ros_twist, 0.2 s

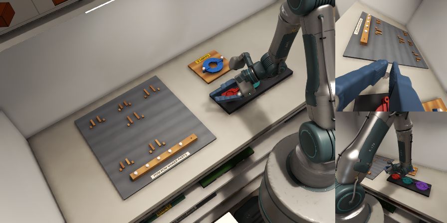R 465 37 96, 42 77 -48, 91 -36 22, 9. Base. Camera -142 602 1074, 54 -31 -78, -60 -79 -11

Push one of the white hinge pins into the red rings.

twist: {linear: {x: 0.033, y: -0.128, z: -0.025}, angular: {x: 0.00, y: -0.03, z: -0.25}}
gripper: {position: 0.007}
cmd_vel: {linear: {x: 0.000, y: 0.000}, angular: {z: 0.00}}
